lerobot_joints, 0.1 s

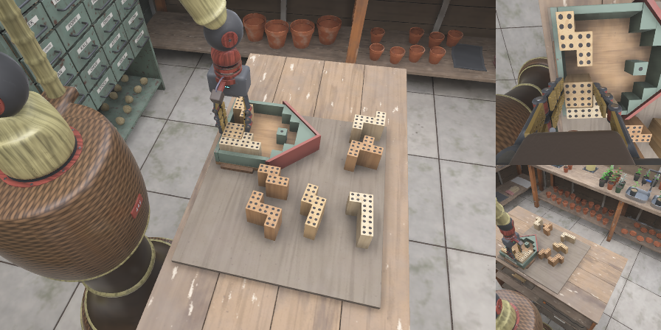R joints -31 10 37 107 0 25 -54, 417 235 955, 0 0 -100, 100 -9 0, 54. Torso joints 320. Base. Camera 605 -425 1646, -15 60 -78, 98 16 -6
{"j1.pos": -31.2, "j2.pos": 10.3, "j3.pos": 37.4, "j4.pos": 107.0, "j5.pos": 0.3, "j6.pos": 25.2, "j7.pos": -54.2, "grip.pos": 41, "t1.pos": 319.7, "forward.pos": 0.0, "left.pos": 0.0, "turn_left.pos": 0.0}

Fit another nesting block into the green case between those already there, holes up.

{"j1.pos": -31.2, "j2.pos": 11.3, "j3.pos": 36.0, "j4.pos": 107.7, "j5.pos": 0.4, "j6.pos": 24.9, "j7.pos": -54.2, "grip.pos": 47, "t1.pos": 319.7, "forward.pos": 0.1, "left.pos": 0.0, "turn_left.pos": 0.0}
